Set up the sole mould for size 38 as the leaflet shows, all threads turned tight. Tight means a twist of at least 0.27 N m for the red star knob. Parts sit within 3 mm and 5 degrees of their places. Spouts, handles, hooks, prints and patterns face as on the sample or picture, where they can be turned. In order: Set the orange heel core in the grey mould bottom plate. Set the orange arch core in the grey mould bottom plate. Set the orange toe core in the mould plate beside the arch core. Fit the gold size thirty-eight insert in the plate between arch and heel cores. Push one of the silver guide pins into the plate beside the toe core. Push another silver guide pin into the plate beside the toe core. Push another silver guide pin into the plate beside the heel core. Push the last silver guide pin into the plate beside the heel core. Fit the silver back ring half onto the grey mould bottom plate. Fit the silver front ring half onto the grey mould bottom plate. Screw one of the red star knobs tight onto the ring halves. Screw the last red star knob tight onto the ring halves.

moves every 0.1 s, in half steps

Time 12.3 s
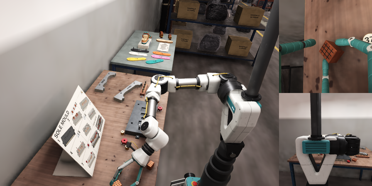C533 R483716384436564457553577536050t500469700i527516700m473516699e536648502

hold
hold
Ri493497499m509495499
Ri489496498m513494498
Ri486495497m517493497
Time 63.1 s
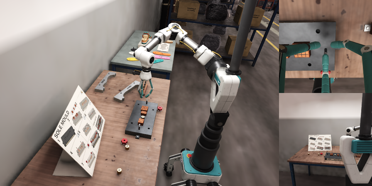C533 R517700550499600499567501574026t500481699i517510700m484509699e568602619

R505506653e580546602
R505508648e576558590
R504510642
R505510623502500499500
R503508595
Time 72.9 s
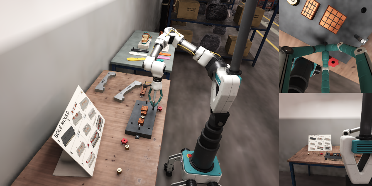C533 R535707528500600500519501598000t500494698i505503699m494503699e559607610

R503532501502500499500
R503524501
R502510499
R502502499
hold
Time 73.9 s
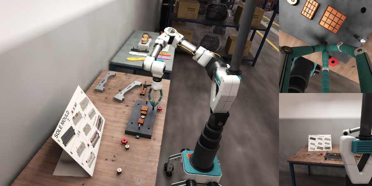C533 R535706529500600500520500598001t500492699i505503699m494503699e559607610

R501462502t500498500i502501500m498501500
R500454516500498500500t500497500i504502500m497502500
R495460537500492500500t500491500i509505500m492505500e530490538
R487472571500484500500t500486501i513507501m488507501e546498561
R480482603500478500500t500489501m490506501
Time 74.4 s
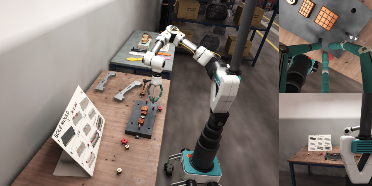C533 R534700532500600500517500599016t500484699i512507699m488507699e563604615

R474492629500474500500i506504500
R471498645500470500500
R470504650502468499500i501501500m499501500e580538590
R471508652503468501500e582536580
R471508652503468501500e578536569
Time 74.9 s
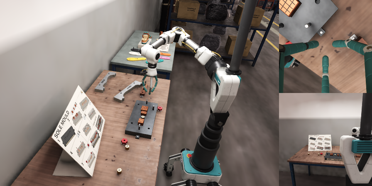C533 R527699564500600500494500600035t500476700i521512699m480512700e579611634

R471510652503468501500e576536563
R471510645500468500500
R474510634502470499500
R479510606502476499500
R486506577503482501500
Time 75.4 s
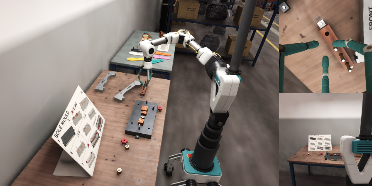C533 R521702594501600499473501596035t500476700i521512700m479512700e593618645

R491504542
R498500517
hold
hold
hold
R501508497t500505500i496497500m505497500
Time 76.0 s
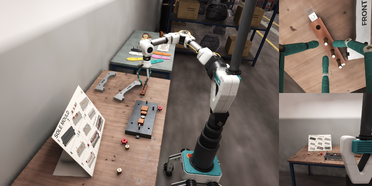C533 R520702600500600500469500595035t500476700i521512700m479512700e595619646

R501520497
R499538498t500501500i499500500m501499500
R499550498t500505499i494497498m506497498
R498548497t500501500i498499500m501500500e492512498
R501540497
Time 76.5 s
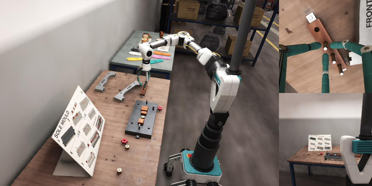C533 R519709600500600500469500595021t500483699i515509699m486508699e593622646

R501522497m498501501
hold
hold
hold
hold
Rt500505500i496497500m504497500
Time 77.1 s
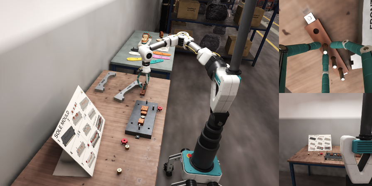C533 R519714599500600500469500595023t500482699i516509699m485509700e593622646

hold
R503498498500498500500t500505500i496498500m505497500
Rt500505500i495498500m505498500
Rt500503499i496498499m504498499
R501496497t500507498i491495497m509495497
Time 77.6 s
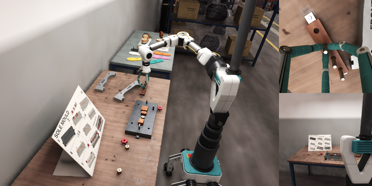C533 R519714600500600500468500595009t500489699i509506699m491505700e593622646

Rt500510496i487492494m513492494
Rt500510496i487492494m513492494
hold
Ri488493495
hold
Rt500509497
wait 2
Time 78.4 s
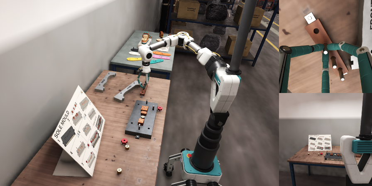C533 R519714599500600500468500595006t500490698i508505699m492505699e593622646

R503482496
R503466496
R501450497
R502444495
R498448480
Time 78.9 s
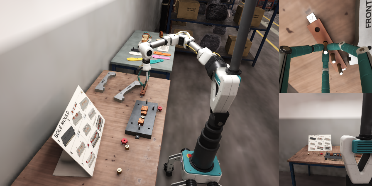C533 R519707599500600500468500595006t500490698i508505699m492505699e594621646

R495460459
R488472426e460478474
R482480395e441472460
R477486369e423470445
R475492353
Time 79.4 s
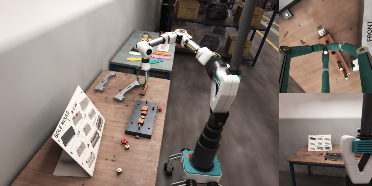C533 R516701584500600500468500595006t500490698i508505699m492505699e584615639

R474496347
R474500347498500501500
R477504352e416488412
R478506363
R485510391
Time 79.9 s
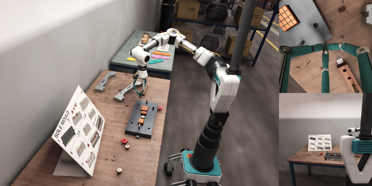C533 R511702553500600500468500595006t500490698i508505699m492505699e565611621

R488512422
R493508456
hold
hold
R503498498
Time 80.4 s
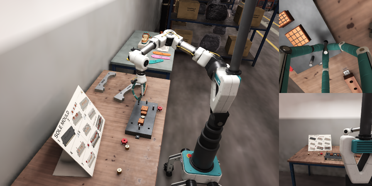C533 R509704542500600500468500595006t500490698i508505699m492505699e559612613

hold
hold
hold
R501504497503500501500
R499512498505500502500
R499518498
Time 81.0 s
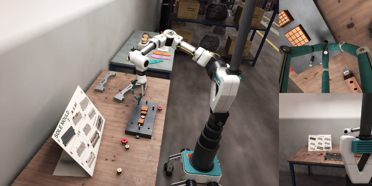C533 R509704543500600500468500595006t500490698i508505699m492505699e559612613

R501518497
R502516499
R503512498
R502508499
Ri488492495m511491495
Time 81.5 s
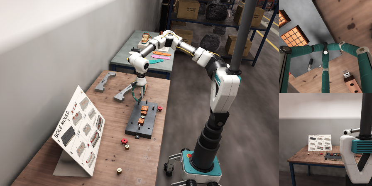C533 R508708543499600502468498595006t500490698i508505699m492505699e558613612

hold
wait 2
R502498499t500504499i494496498m506496498
R501494497t500501500i500500501m501500500
R501480497t500499500i501501500m499500500
R501466497497500499500t500499500i501501500m499501500
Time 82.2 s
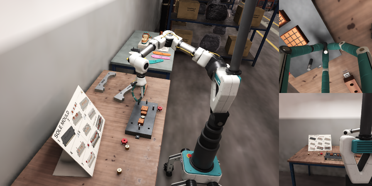C533 R508708543500600502468498595009t500489699i510506700m491505699e558613612

R502458499t500498499i501501499m498501499
R503460498t500497500i502501500m498501500
R503472498t500498500i502501500m497501500
R503486498t500498500i503501500m497502500
Rt500498500i502501500
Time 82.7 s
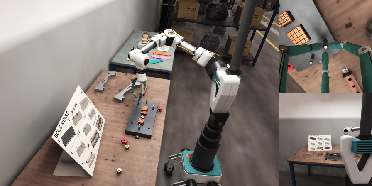C533 R508701543500600501468499595016t500486699i512507699m487507699e559611613

Rm499501500
Rt500499501
R501498497498500501500
hold
Ri501501500
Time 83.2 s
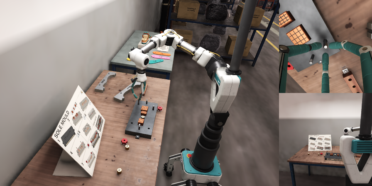C533 R508701543499600500468500595019t500484700i513508699m486508699e560611614

hold
Rt500505500i496498500m503498500
R502502499502500499500i496498500
R502504499t500505500i496498500m503498500
Rt500505500i496498500m503498500
R501504497t500505500i496498500m503498500
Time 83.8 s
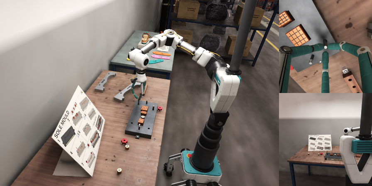C533 R508702543500600500468500595008t500491700i509506699m490505699e559612613

R501506497t500505500i496498500m503498500
R503512498t500505500i496497500m503498500
R503518498i496497500m503498501
R504522500i500499500m504498500e497510504
R503526501m505497500e498510501
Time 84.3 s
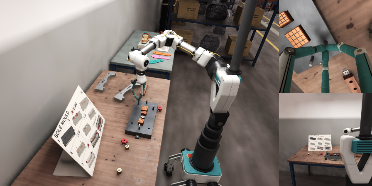C533 R508704543500600500468500595000t500495700i506504700m493504700e559613613

R503526501t500508497i490493496m510495496e496510500
R502524499
R503526501t500508497
R504532503i490493496m509494496
R502536503
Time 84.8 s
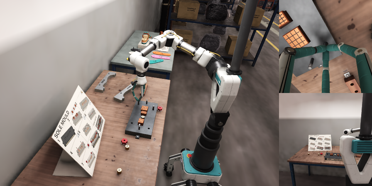C533 R508707542499600500468500595000t500497699i505505699m494504699e559613613

R502536503501500497500
R502528503
R502514503
R501506502
hold
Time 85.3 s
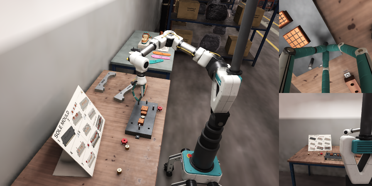C533 R509706542500600500468500595000t500497699i506505699m494504699e559614613

hold
R503508501
hold
hold
R503502501t500505498i492494497m507496497
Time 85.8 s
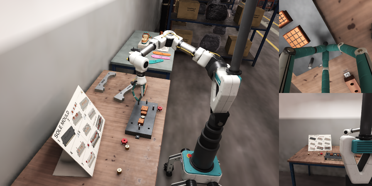C533 R508706542500600500468500595000t500496699i505505699m494504699e559614613

R503496501t500495500i501499499m498501499
R503480501t500484501i511505500m489506500
R503464501t500481501i515508501m486508501
R505454513t500486500i513507501
R510458534i506503500
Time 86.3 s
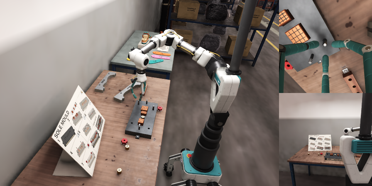C533 R509701544500600500468500595033t500476699i520512700m481511700e560612614

R515472567t500499500m498501500e544492553
R521482598e558502571
R526492623e572510583
R530498635e581518587
R529504642e587522586
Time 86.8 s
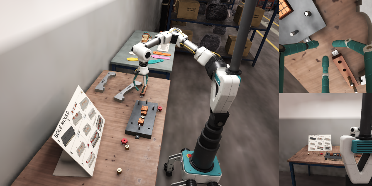C533 R513699567500600500468500595035t500476700i521512700m480512700e572612629

R530506644e592526582
R530508644e593532576
R532510643e590534566
R528510636e584532556
R527510625
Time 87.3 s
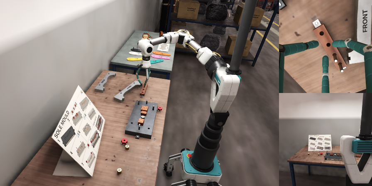C533 R519701597500600500468500595035t500476700i521512700m479512700e592618644

R524510599
R517508571
R508504539
R504500516
hold
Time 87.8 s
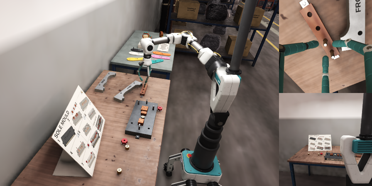C533 R521702610500600500468500595035t500476700i521512700m479512700e601621649

hold
hold
R503508496t500505500i496498500m505497500
R503520496
R503538498t500501500i499500500m501499500
R503550498t500505499i494496498m506497498
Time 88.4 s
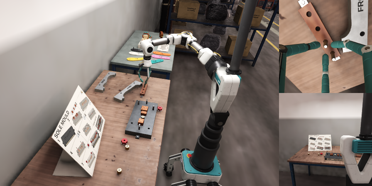C533 R521707610500600500468500595027t500480700i518510699m483510700e600622649

R503548498t500501500i498499500m501500500
R503540498t500503499i496498499m504497499
R502522499t500499501i502501501m498501501
hold
hold
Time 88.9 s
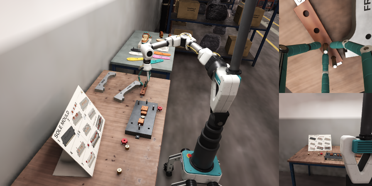C533 R521714610500600500468500595023t500482700i516509699m485509700e600625649

R501498497
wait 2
Rt500506499i496498500m504497500
hold
Rt500506500i496498500m505497500
Rt500504500i496498500m505498500
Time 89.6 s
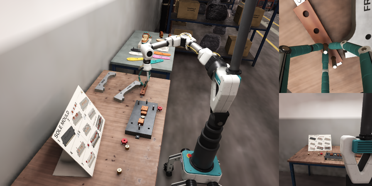C533 R521714610500600500468500595012t500489700i512507699m489506700e600625649

Rt500503500i496498500
Rt500502499i498498499m503498499
Rt500506498i493496497m508495497
Rt500509496i489493495m512493494
Rt500509497
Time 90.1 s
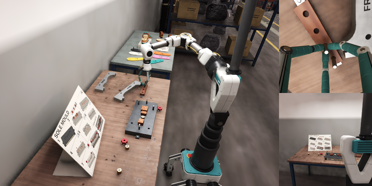C533 R521714610500600500468500595007t500491698i510505699m492505699e600625649

Ri488494495
hold
Rm511493495
Rt500509497i488493495m512493495
hold
R503494498i487493495
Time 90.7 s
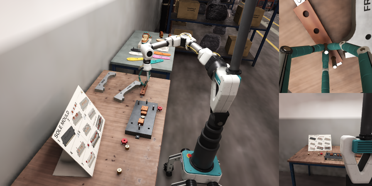C533 R521714610500600500468500595006t500491699i510505699m492505699e600625649

R503482498
R501466497
R501452497e507486501
R502444495e503482498
R503444480e501480497
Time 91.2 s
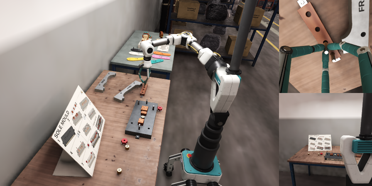C533 R521706610500600500468500595006t500491699i509506699m492505699e601623649

R503448457e489482492
R503454420e470478483
R503458386e452470472
R504464360e437466462
R504466344500502500500e426460450
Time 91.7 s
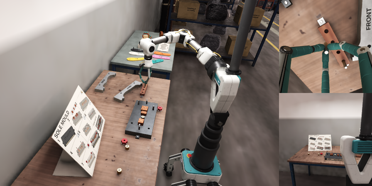C533 R522697590500600500468500595006t500491699i509506699m492505699e593617645

R505470337
R507472333
R507478336e413468423
R507482336e416466416
R505488337e416472407
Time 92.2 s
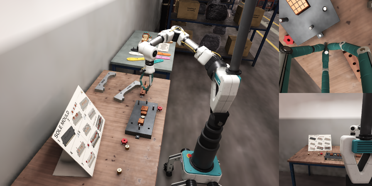C533 R522693555500600501469499595006t500491699i509506699m492505699e574608629

R507492336e417476397
R505500337e421480393
R507506336
R507510336
R506516334
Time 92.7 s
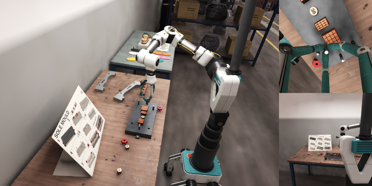C533 R523694521501600501469499595006t500491699i509506699m492505699e557603604

R504520335e442506368
R505524337
R507530345
R507536356
R506538384
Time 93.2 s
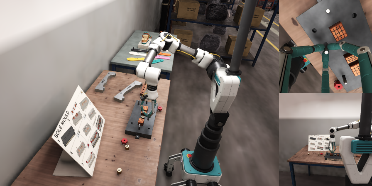C533 R524700488501600501469499595006t500491699i509506699m492505699e546606574

R504534417
R503520452
hold
hold
hold
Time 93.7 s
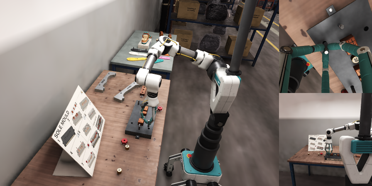C533 R524704480500600500469500595006t500491699i509506699m492505699e544609564

R502500499
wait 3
R502500499
hold
hold
R505502497502500503500
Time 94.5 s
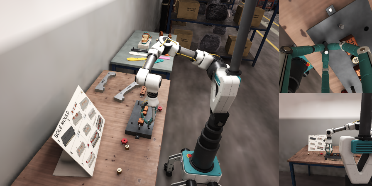C533 R524704480500600500469500595006t500491699i509506699m492505699e544610564

R508504498503500505500
R510506497503500505500
R508508498i486494494m513494495
R505510497
R503514498
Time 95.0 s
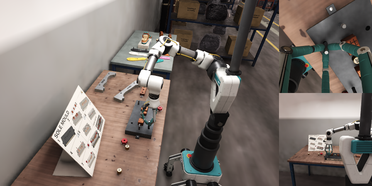C533 R525707480498600501469498595006t500492699i509506699m492505699e544609563

R503516498
R503514498
hold
R502506499
hold
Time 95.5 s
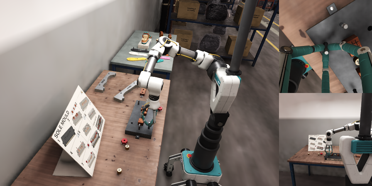C533 R525708480498600501469498595006t500492698i509506698m492505699e543610563

hold
R501504497
hold
R501502497t500504499i493496498m506497498
R500500500t500499500i500500501m500500501
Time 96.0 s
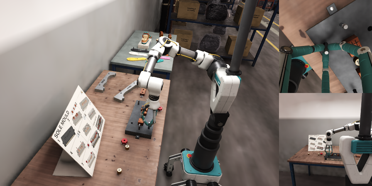C533 R525708480498600501469498595007t500491699i509506699m492505699e543610563

R500490500i501501500m499500500e502492503
R500474500499500498500t500499500i501501500m499501500e505486504
R499462498t500498500i502501499m499501499
R499456498498500497500t500498500m498502500
R500468500t500497500m498501500
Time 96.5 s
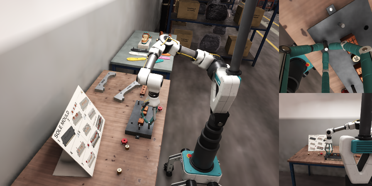C533 R525703480499600500469499595013t500488699i512508698m489507699e544608564

R500480500t500497500m498501500
Rt500497500i501500501m498501500
Ri502500501m498501500
hold
Rt500499500
Rt500501500i498499500m502499500
R502500499t500503500i496498500m504498500
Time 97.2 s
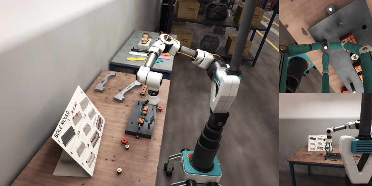C533 R525701480500600500469500595018t500484699i513508699m487508699e545607565

R502502499m504498500
R502502499499500498500t500503500i496498500m504497500
Rt500503500i496498500m504497500
R502504499t500503500i496498500m504498500
R503510498t500503501i496498500m504498500
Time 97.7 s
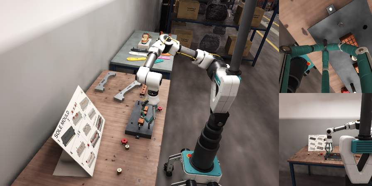C533 R525702480500600500469500595006t500489699i507504699m493504699e544608565

R503516496t500503500i496498500m504498500
R504520495t500504500i496498500m504498500
R504524495t500501500i500501500m500501500
R503530496t500507498i491495496m509495496
R503530498
